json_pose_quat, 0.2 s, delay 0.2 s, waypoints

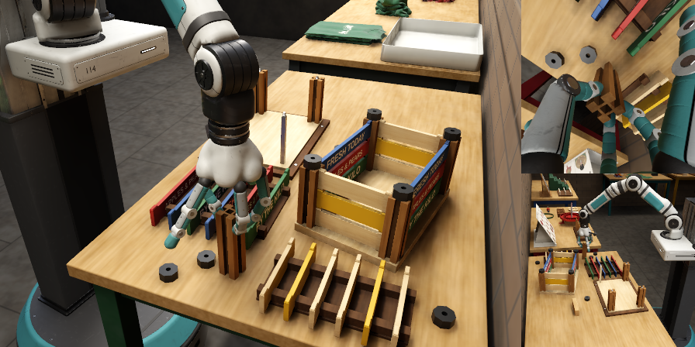R 636 -206 113, 0 0 -100, 100 -6 0, 28, tips 0 -23 146, 108 -35 133, 11 19 145, -11 19 145, -106 -34 135. Base. Camera 979 -702 558, -43 74 -51, 86 51 0
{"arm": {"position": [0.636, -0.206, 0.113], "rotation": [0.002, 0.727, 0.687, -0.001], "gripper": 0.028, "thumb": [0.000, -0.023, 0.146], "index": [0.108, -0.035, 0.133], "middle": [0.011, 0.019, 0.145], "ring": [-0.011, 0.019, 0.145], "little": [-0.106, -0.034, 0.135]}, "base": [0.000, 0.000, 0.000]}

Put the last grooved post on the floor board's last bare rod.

{"arm": {"position": [0.636, -0.206, 0.128], "rotation": [0.001, 0.724, 0.690, 0.001], "gripper": 0.013, "thumb": [0.000, -0.007, 0.137], "index": [0.102, -0.033, 0.138], "middle": [0.006, 0.006, 0.139], "ring": [-0.006, 0.007, 0.139], "little": [-0.101, -0.032, 0.139]}}
